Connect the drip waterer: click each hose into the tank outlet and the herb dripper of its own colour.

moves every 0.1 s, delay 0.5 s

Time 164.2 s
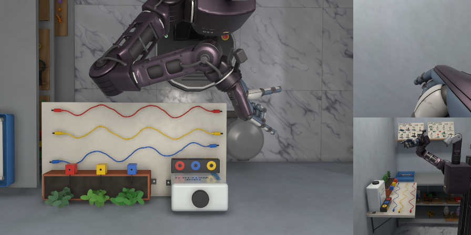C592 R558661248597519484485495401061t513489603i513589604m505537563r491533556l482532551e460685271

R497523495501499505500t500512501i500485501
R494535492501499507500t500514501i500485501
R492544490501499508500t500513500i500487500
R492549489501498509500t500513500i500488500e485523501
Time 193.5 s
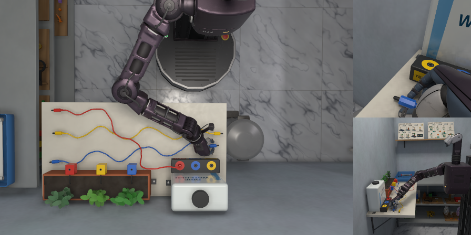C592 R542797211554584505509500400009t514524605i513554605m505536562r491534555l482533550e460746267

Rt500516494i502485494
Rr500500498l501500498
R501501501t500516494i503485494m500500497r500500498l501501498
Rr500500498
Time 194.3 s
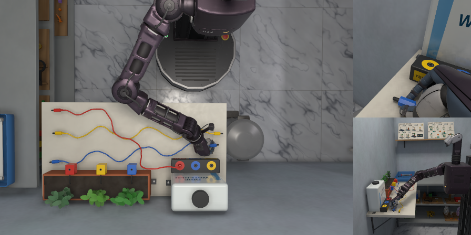C592 R542797211554584505509500400003t514528605i513550605m505537559r492534553l482533548e460746267

R501496500497497504500m500500498r500500498l500501498
R501491500494495507500t501517494i502483493m500501498r500501498
R501486500492493511500t501511497i502489497
R501485500490492513500t500509497i501491497l500501499e503482492
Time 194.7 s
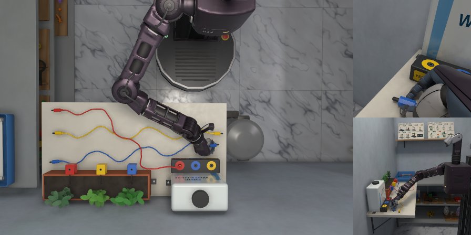C592 R542797211554584505509500400003t514528604i514550605m505537556r492534551l482533545e460746267

R501485500490492513500r500501499
R501485500490492513500
R501484500490492513500t501510497
R500485500490492513500
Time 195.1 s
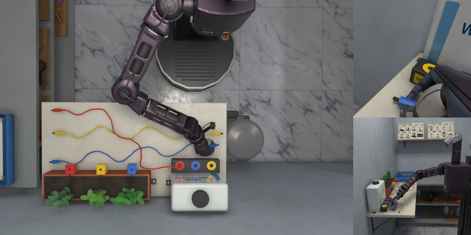C592 R542795211548588502514495401003t514528604i513550605m505537553r492534548l482534544e460744266

R500486500490492513500
R499487500491491512500
R498488499491491512500
R496489499490492513500
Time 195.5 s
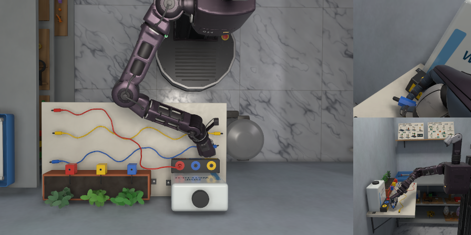C592 R542789210530595494527485405004t513528605i513550605m505538553r492535547l482535543e461737263

R496490499490492513500
R495491498490492513500
R494493498491492513500e499487499
R492493498490492513500e500488499
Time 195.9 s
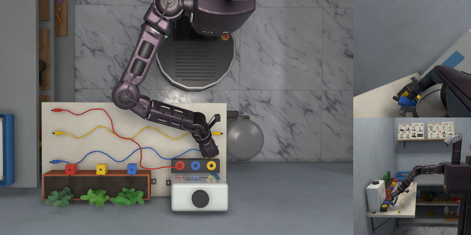C592 R540783209514598483542479412004t514528605i513550605m505538553r492536547l482535543e462732262

R491495497490492513500e496490501
R491496496490492513500e497493501
R491496495491492512500e497491501
R491497495491492512500
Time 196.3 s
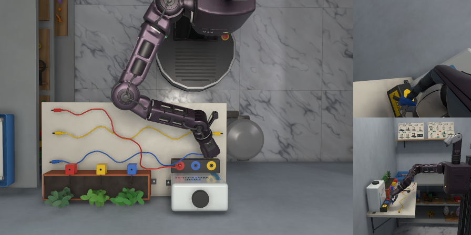C592 R537779208499595470556476421004t514528605i513550605m505538553r492536547l482535543e462727261

R492497494490492513500
R493498494490492513500
R493499492490492513500
R493500491490492513500
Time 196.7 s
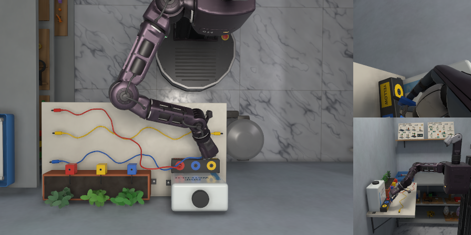C592 R533777206486588455570477432004t514528605i513550605m505538553r492536547l482535543e462723261

R495500490490492513500
R496501490490492513500
R496501489491492512500
R496504490491492512500
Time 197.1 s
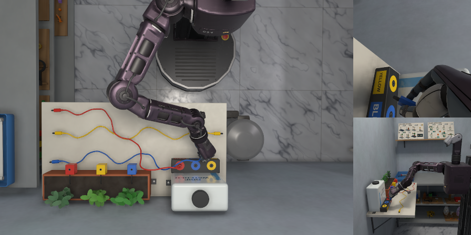C592 R529776202477578441581482444004t514528605i513550605m505538553r492536547l482535543e461720261

R496507490491492512500
R497509494493494508500
R499508497497498504500
R500506500
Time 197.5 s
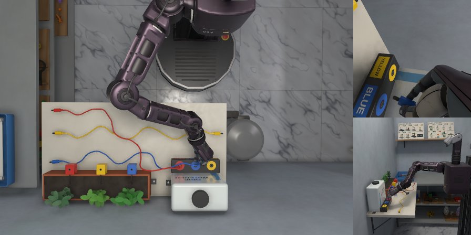C592 R526776197471563428589491456004t514528605i513550605m505538553r492536547l482535543e461720261

R501503501500500500500e502499499
R501500501
hold
hold
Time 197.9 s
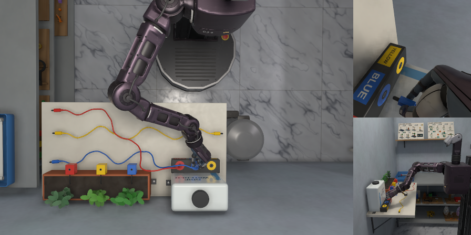C592 R524779193470551419594500465004t514528605i513550605m505538553r492536547l482535543e462722261

R501500501
R501502501
R502503500500500501500
R502503500
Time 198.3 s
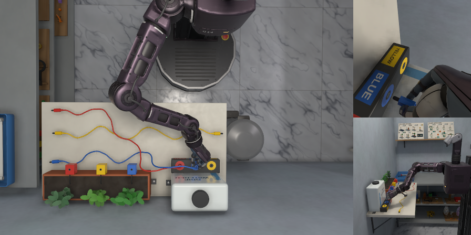C592 R524780193470551419594500465004t514528605i513550605m505538553r492536547l482535543e463722260

R501504501
R501504501
R501504501
R501504501
hold
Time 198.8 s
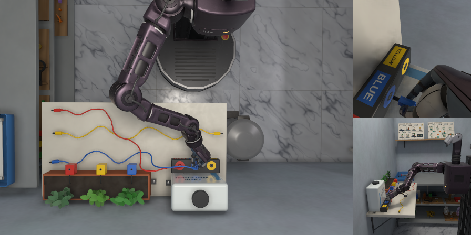C592 R524781193470551419594500465004t514528605i513550605m505538553r492536547l482535543e463723260

hold
Rt500512496i502489496
Rt500514496i502487496
Rt501516495i503485495
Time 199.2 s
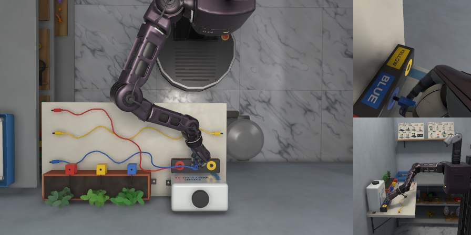C592 R524783193470551419594501465004t514528605i513550605m505538553r492536547l482535543e464724260

R500502501t502521492i504479491
R500504500t503523490i505476488
R499506500
R499507500i505476489
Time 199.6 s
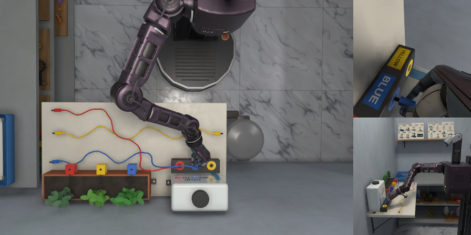C592 R524783193470551419594500465004t514528604i513550605m505538553r492536547l482535543e464725260

R499507500501500500500
hold
R499504500
R500502500
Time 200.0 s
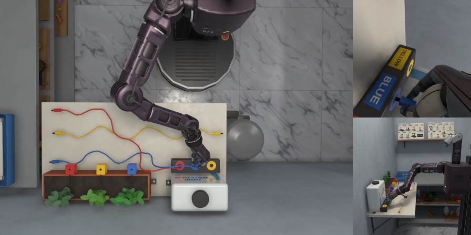C592 R524784193470550419594500465003t513529604i513550605m505538553r492536547l482535543e464725260

R500500500
hold
hold
hold
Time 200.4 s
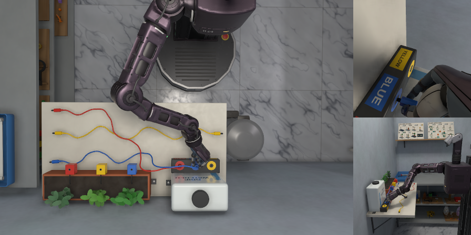C592 R524784193470551419594500466002t512530604i513551606m505538553r492536547l482535543e463726260

Rt502511496i502487495
R501500500t499500500i500499500
Rt500498500i500502500
R501499501t500496500i500504500
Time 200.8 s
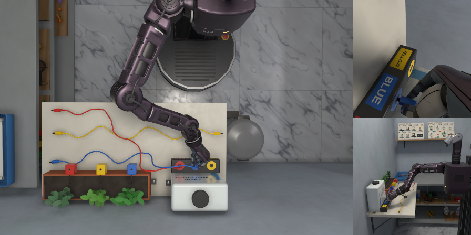C592 R524784193470551419594500466002t513530604i513551606m505538553r492536547l482535543e463726260

R501496501501500503500t500495500i500505500m500500502r500500501l500500501
R502492501502500506500t500495500i500504500m500497504r500498503l501498502
R503489501502500507500t500497500i500501500m500500504r500499505l500499503
R502489501502501507500t500499500m500500505r500499503l501498504
R501491501502501506500m500500503r500500502l500499505
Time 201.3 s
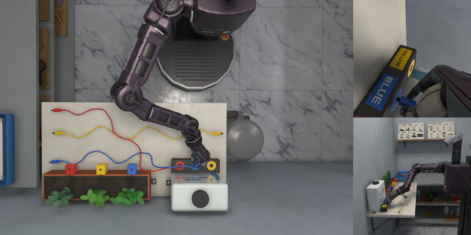C592 R524784193470551419594500465005t513527605i513552606m505538553r492536547l482535543e463726260

R501494501502500504500m500500502r500500502
R501497501m500500502
Rr500500502
Rm500500502r500500502
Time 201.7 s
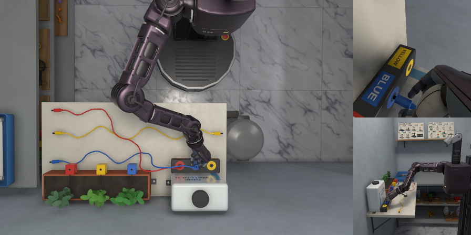C592 R525781193467551420594507466012t513522604i513557606m506536556r492534550l482534545e465721259

Rm500500502
hold
Rt500505500i500494500
R500499501
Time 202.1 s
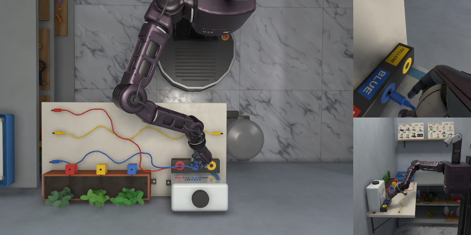C592 R524779193463551422593514466012t513522604i513556606m506536559r492534553l482533549e467717258

Rt500505500i501493500
R500500501t500504500i501495500
Rt499504500
Rt500501500i500497499
Rt500507498i501490497
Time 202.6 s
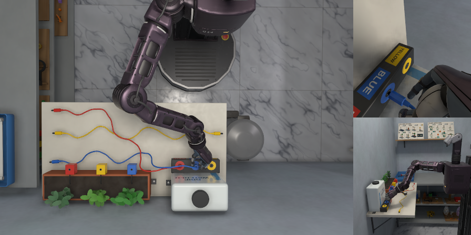C592 R524779193463551422593514466008t513524605i513553606m506536562r492534555l482533550e467717258

Rt501513495i502484494m500500497r500500497l501500498
Rt501510497i502488496
R501502500
R500505499t501509497i502490496m500500497r500500498l501500498
R499508499r500500498
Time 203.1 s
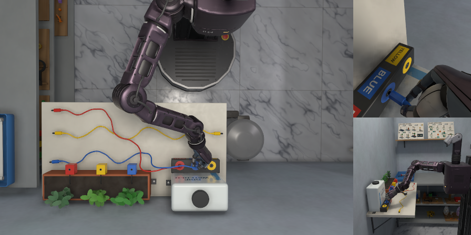C592 R524779193464551422593514466001t513529605i513548606m506536562r492534555l482533550e467717258

R498511500t501510497i502490496m500500497r500500498l500500498
R498514501t501511496i502489496m500500497r500500498l500500498
R497516500t502514495i503486494r500500498e502505499
R496517499t503516494i503484493m500500498r500500498l500501498
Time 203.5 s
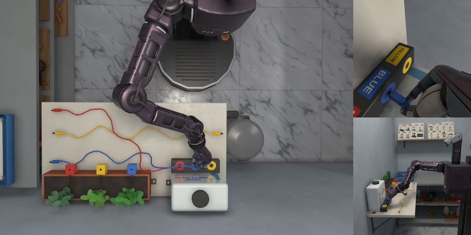C592 R524779193464551422593513465000t513530604i514546605m506536559r492534552l483533548e467717258

R495518499t503517493i503482492m500501498r499501498
Rt502518493i502481491
Rl500501499
Rr500501499
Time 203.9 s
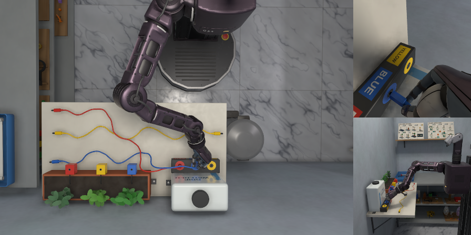C592 R524780193464549421593513465000t511530604i514546605m506537555r492534550l483533545e467719258

Rt503516494i503481492
R495512499t503515495i503483493r500501499l500501500
R496508500
R498504500t503515494i503481492r500501500
R499501500
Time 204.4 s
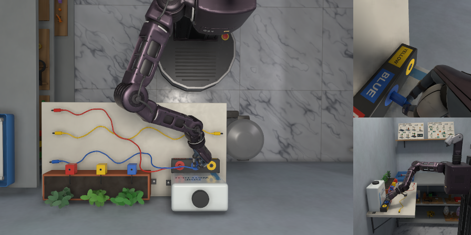C592 R524781193464549421593512466000t511531604i514546605m506538553r491535547l482534543e467719258

R500499500
R500497501
R500496501
hold
hold
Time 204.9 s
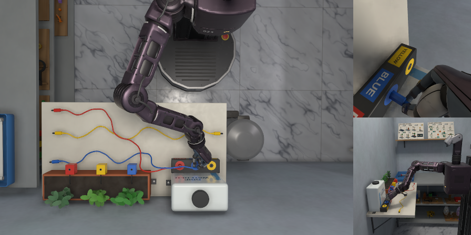C592 R524781193464551422593513466000t512532604i514547606m506538553r492536547l482535543e467718258

R501498501t501515494i503482492
R501498502t501509496i502489495m500500502r500500501l500499501
R503495507t500498500i500502499m500498504r500498505l500499503
R506490513t499490500i498511499m500500506l500499504
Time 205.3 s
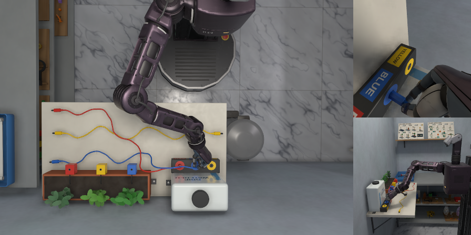C592 R524781193464551422593514466000t513532604i514546606m506538553r492536547l482535543e468717258

R510485521500501499500t499488501i498513500m500500505r500498506l501498505
R512484525502503497500t499491501i499510501m500500502
R512485524505505493500m500500502
R510487521507508489500r500500501l500500501
R507490517508510487500m499500502r500500501
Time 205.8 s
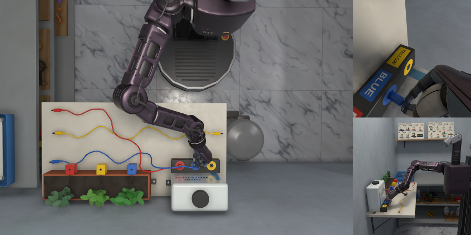C592 R525779194464551422593514465000t514532603i514546605m506536556r492535550l482534545e467717258

R505493514508510486500e495497502
R505495512508509486500m500500502
R504495511508510487500m500500501
R503497510509510487500
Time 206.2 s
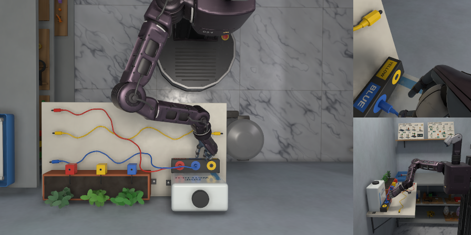C592 R529773204464557426592508461015t512521605i513558606m506537560r492533555l482532549e467713258

R503498509508510486500
R503500509508509486500
R503501509508509487500
R503502508508510487500
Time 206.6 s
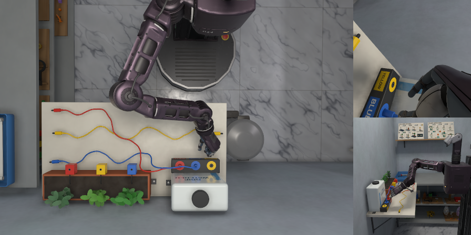C592 R531771210467572439586496449015t512520605i513559606m505537562r492533555l482533550e465712259

R503503508508510486500
R502505508508509486500
R502505507508509487500
R502506507508510487500e495508503
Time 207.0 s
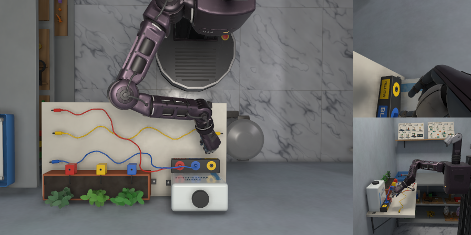C592 R532771214475585453576487436015t512520605i513559606m505537562r492533555l482533550e462715260

R502507507508510487500
R502508507508510486500
R502509507508510486500
R501509506508509486500
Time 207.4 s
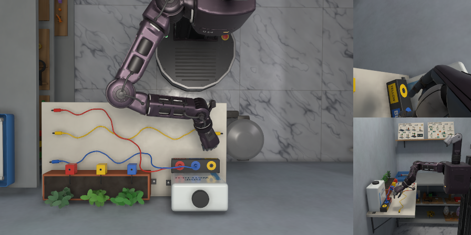C592 R533773217487593466562481424015t512520605i513559606m505537562r492533555l482533550e460719262

R501509505508509487500
R501509505508510487500
R501510506508510487500
R501510505508509486500
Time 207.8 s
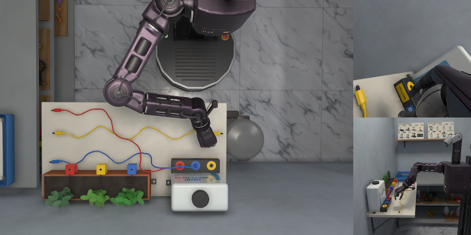C592 R534776220502598479546480414015t512520605i513559606m505537562r492533555l482533550e457724263

R501511504508509486500
R500511503508510486500
R500511502508510487500e494513508
R500512501508510487500e494512508
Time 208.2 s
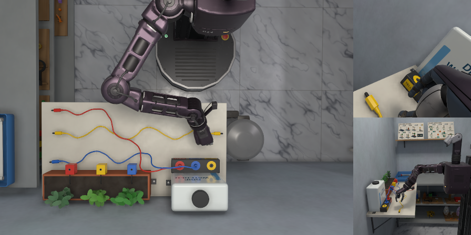C592 R535780223519597489530483406015t512520605i513559606m505537562r492533555l482533550e455730266

R500512501508509487500e495512508
R500509501506507489500
R500506501504505493500
R500503500502503497500
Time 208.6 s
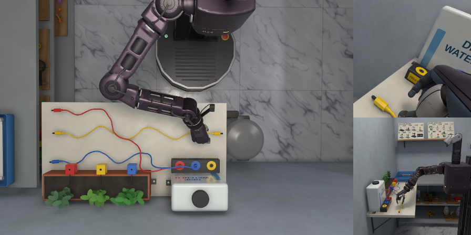C592 R536785224538592496514490401015t512520605i513559606m505537562r492533555l482533550e452737269

hold
R501500501
hold
hold
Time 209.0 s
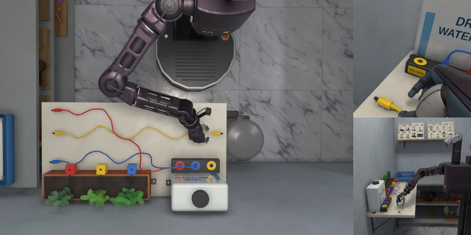C592 R536789224553585500501499400015t512520605i513559606m505537562r492533555l482533550e450742273

hold
R508502501
R515504501
R521507500500499500500
R523509500
R519512501
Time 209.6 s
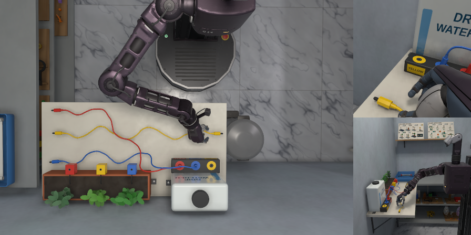C592 R536789224554584500499500400015t512520605i513559606m505537562r492533555l482533550e450743273

R513513501
R506510501
R503507501
hold
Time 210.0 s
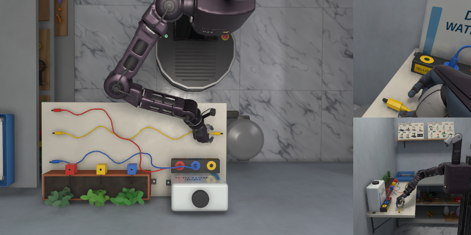C592 R542792224554584500500500400015t512520605i513559606m505537562r492533555l482533550e454745271

hold
Rt500505500i500494500
hold
Rt500506500i500493500
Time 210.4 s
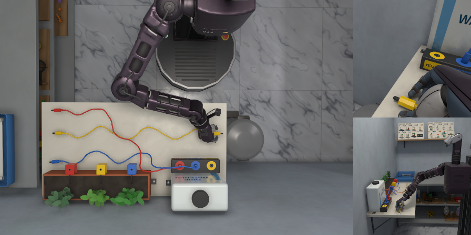C592 R546796224554584500500500400015t512520605i513559606m505537562r492533555l482533550e459750270

Rt499505500i500493500
R501502501500500500500t499505500i500492500
R501502501t500505500i501491499
Rt500506498i501492497
Rt501511496i502487495m500500498r500500498l500501498
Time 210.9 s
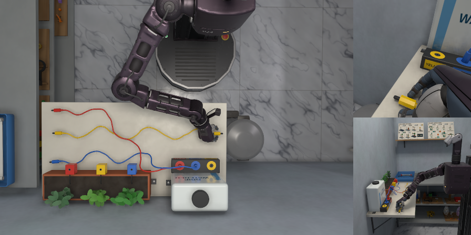C592 R546796224554584500500500400010t513524605i513555606m505537562r492533555l482533550e459750270

Rt501516494i503483493m500500497l501500498
Rr500500497l501500498
Rm500500497l501500498
Rr500500498
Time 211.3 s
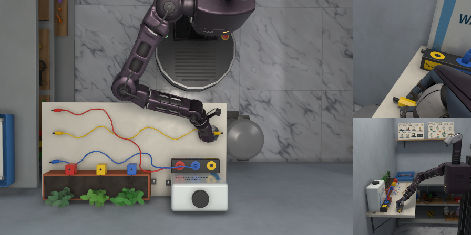C592 R546796224555584500500500400005t513527605i513551607m505537562r492533555l482533550e459750270

hold
Rm500500497r500500498l500500498
R501499500499499502500t501518493i503481492r500500498
R501496500497497505500t502519492i503480491r500500498l500500498
